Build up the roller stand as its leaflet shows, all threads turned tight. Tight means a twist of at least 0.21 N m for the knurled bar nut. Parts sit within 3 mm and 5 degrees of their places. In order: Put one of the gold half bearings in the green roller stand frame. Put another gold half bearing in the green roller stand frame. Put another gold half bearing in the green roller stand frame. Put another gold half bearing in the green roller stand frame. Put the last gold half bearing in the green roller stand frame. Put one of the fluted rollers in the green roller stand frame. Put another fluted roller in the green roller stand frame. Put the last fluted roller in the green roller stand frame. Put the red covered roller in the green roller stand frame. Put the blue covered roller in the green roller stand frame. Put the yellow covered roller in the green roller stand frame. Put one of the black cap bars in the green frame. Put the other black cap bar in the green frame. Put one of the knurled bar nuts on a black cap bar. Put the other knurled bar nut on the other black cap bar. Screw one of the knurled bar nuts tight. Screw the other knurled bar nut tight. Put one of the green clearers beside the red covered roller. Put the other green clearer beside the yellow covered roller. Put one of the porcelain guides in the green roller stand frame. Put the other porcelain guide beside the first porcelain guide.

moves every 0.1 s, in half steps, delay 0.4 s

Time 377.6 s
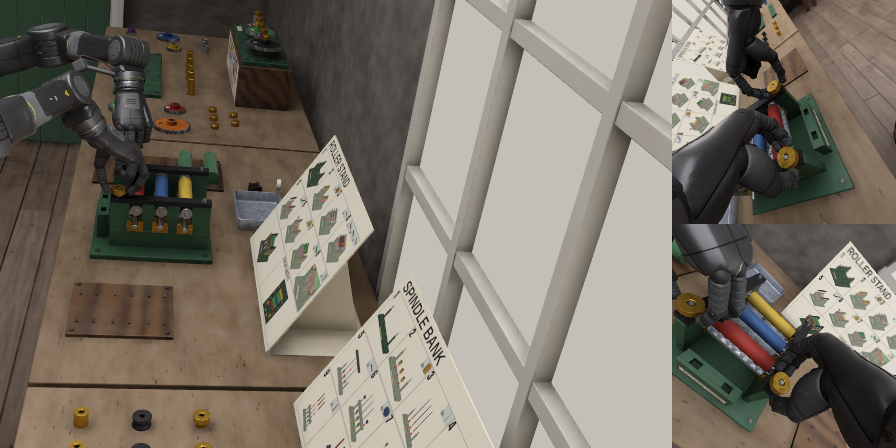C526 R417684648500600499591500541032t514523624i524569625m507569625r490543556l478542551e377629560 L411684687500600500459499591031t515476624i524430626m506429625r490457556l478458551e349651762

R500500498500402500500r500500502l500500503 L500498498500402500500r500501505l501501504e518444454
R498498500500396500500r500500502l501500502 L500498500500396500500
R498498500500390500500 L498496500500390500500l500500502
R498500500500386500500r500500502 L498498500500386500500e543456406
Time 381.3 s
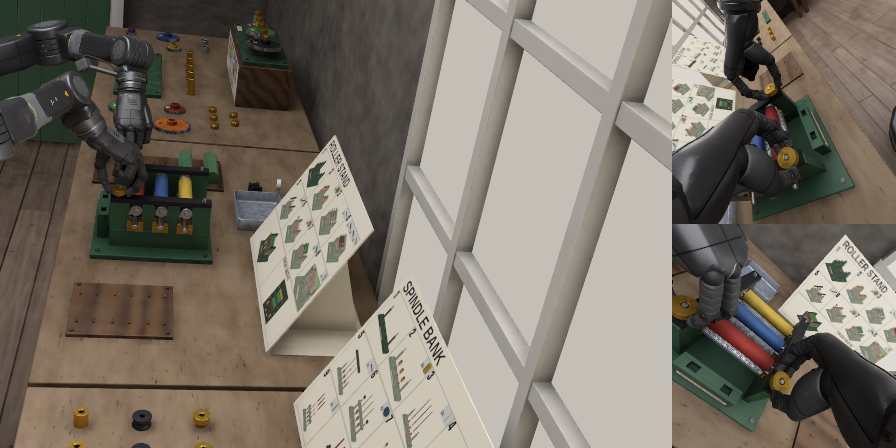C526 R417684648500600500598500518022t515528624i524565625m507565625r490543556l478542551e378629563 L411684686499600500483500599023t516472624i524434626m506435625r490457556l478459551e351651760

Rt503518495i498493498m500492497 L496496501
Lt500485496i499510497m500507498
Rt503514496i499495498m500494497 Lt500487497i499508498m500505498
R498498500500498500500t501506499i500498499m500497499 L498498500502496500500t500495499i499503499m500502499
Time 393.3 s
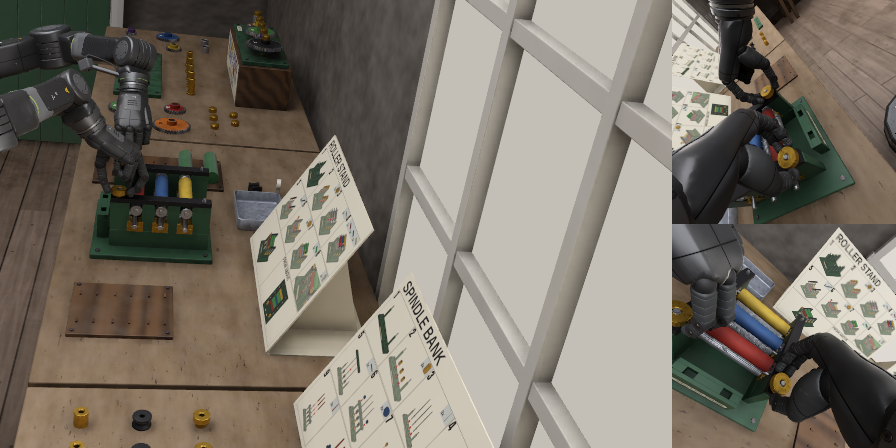C526 R417684648501600499596500530030t514524624i524569625m506569625r490543556l478542551e378628563 L411684687499600501470499595030t515476625i524430625m506431626r490457556l478458551e351652761

R500498500500406500500m501501500l501498504 L498496500500406500500r500500502l500500502e511446461
R500500498500404500500r500500502 L500498500500402500500r500500502l500500502
R498498498500398500500r500500502l501499503 L500498498500396500500m500499500r500500502e533448429
R498498500500390500500r500500502 L498498498500390500500r500500502
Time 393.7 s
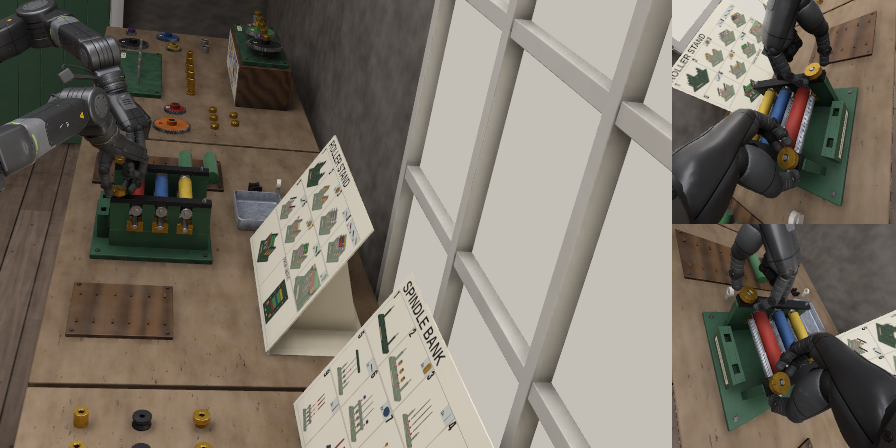C526 R417684648500600499554501584033t514523624i524570625m506570625r490540560l478541554e378639554 L411684686500600501416499554032t515477625i524429625m506430626r490460561l478460555e344639763

R498498500500384500500r500500502 L498496500500386500500r500500502l500501501e542458402
R496498503500388500500r500500502 L498498500500390500500r500500502e537460395
R496498503500426500500 L496498499502426500500
R496498501498470500500 L496496499502468502500
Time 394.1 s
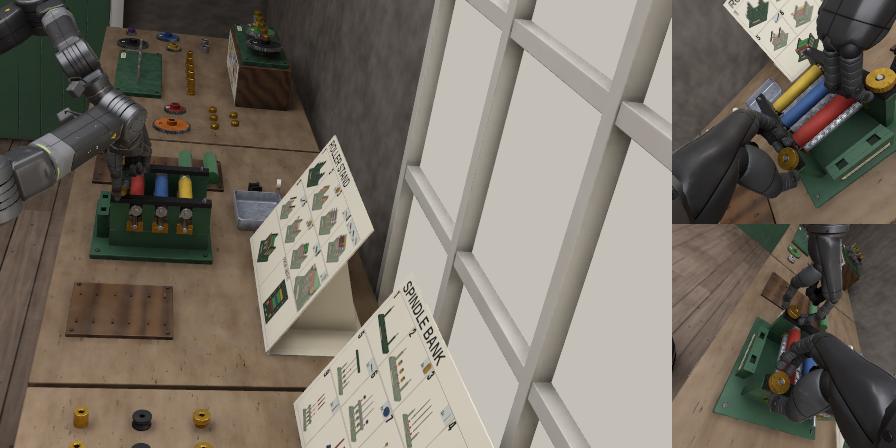C526 R417684648500600499488501599033t515523624i524571625m507571625r490540563l479539558e384650559 L411684686499600500401499487032t515477625i523429625m506430626r490460564l478460559e348629753

hold
hold
Rt500502500i500497500m500498500 Lt500497500i500503500m500503500
Rt500505500i500494500m500495500 Lt500494500i500505500m500506500
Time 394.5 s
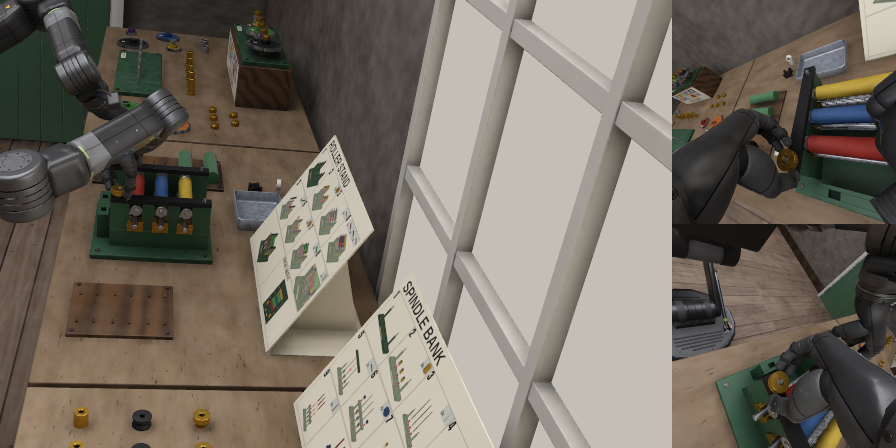C526 R417684648500600501426500567033t515523624i524571625m507571625r490540565l479539559e391653577 L411684686500600500433500426033t515477625i523429625m506429626r490460566l478461560e354621735

Rt500505500m500495500 Li500505500
Rt500503500i500498500m500499500 Lt500496499i500501500m500501499
Rt501512497i499494498m499495498r500500499l500500499 Lt501489497i500503499m500503498r500500498l501499498
Rt503523492i498489496m499491495r500500497l500500497 Lt501484495i499506498m500506497r500500497
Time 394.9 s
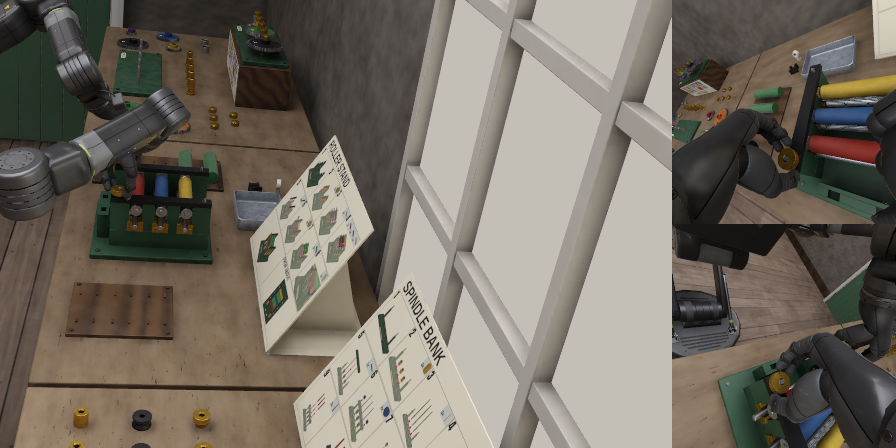C526 R417684648500600500424500565032t515523624i524570625m507571625r490540566l479539559e391653578 L411684686499600500435500424032t515476625i523430625m506429626r490460566l478461560e355621734

R498498500500504500500t503523492i498488496m499490496l501500497 L498498500500506498500t502482495i499507498m500508497l501499497
R498496500500542498500t503522493i498487497m500490497r500500497 L498498502498542498500t502480494i499508498m500509497r500500497
R498496502500586498500t502515496i498490498m500493499r500500497l501501497e475490421 L498498502498584500500t502480493i499508497r500500497l500500498e469516575
R498496500502610498500t501514496m500494498 L498498502498610500500t502478493i499510497m500510496r500500497l500500498
R498498500502614500500t501513497i499492498m500495498r500500497l500500498 L498498502500616498500t501479494i499509498m500509497r500500497l500500498
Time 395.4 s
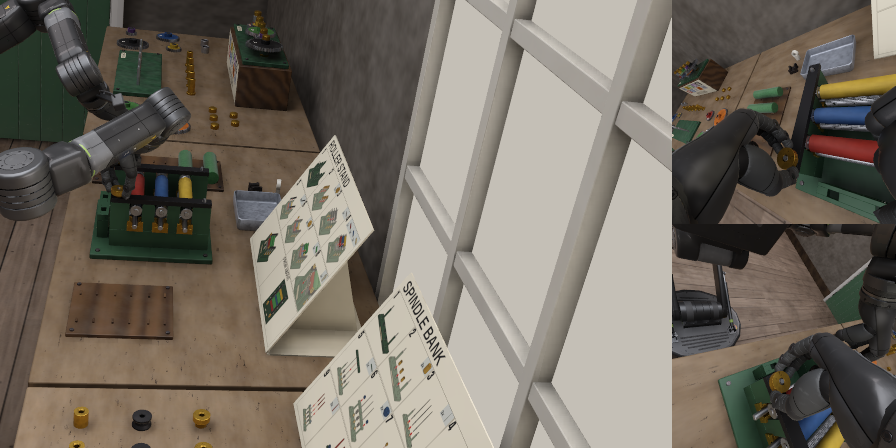C526 R417684648500600499424501565023t514528624i524566625m506566624r490540564l479539558e391653578 L411684686499600500435500424023t515472624i524434625m506434625r490460564l479460558e355621734

R498498502502610500500t501511497i499493498m500496498r500501497l500500498e459460433 L500498502500612498500t501480494l500499498e463552584
R498496502502602500500t501509498i499494498m500497499l500500498e461440455 L500498502498604498500t501481494i499508498r500499497l500499498
R498496500502596500500t501509498i499495499m500498500r500501498l500501498 L498496500498596500500t501482495i499507498m500507498l500499498
R498498500502594500500t502509498i499496499 L500498502498592498500t501484496i499506498m500506498l500499498
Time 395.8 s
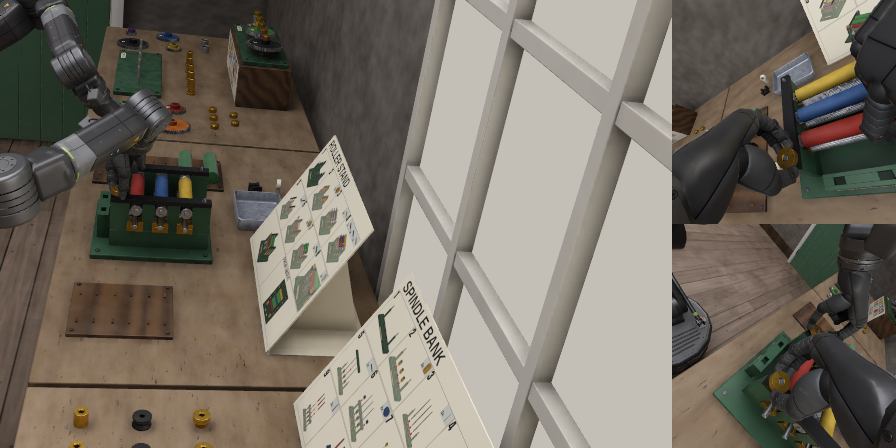C526 R417684648501600499465502594023t515528624i524566626m506565625r490540561l479540555e387651565 L410684686498600500407499464022t516471624i524435625m506434625r490460561l479460555e350624747

R498496500502590500500t502510498i499495499r499501499l500501499 L500498500498590498500t500487496i499505498m500506498r499499499e512574522
R498496502500592500500t502508498i499496499m500498499l500501499e490440530 L500496500498592498500t500488497i499504499m500505499r499499499e524580508
R500498502500596500500t502509498i499495499r500501499 L500498500498596500500m500504499l500500499
R498498502500602498500m500497499r500502499 L498498500500602500500t499486496i499505499m500505498r500499499
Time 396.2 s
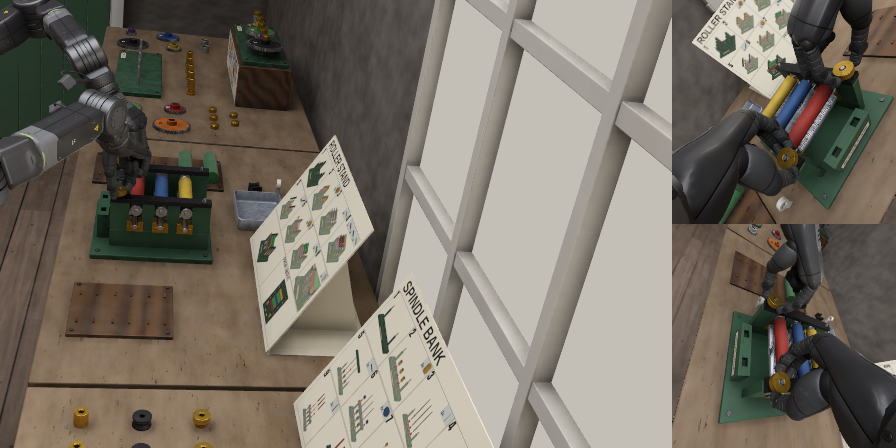C526 R417684648500600499538501593024t514527624i524565625m506565625r490541558l479540552e379641554 L410684686499600500407499538022t516472624i524435625m506435625r490459558l479459553e344635761

R498498500500610498500t503512497e507442590 L498498500500610500500t499487497
R500498500500614500500i499494498 L500498500498614500500t498488497
R500496500500618500500e508458617 L498498498498618500500
R500496502500594498500 L498498498500594500500
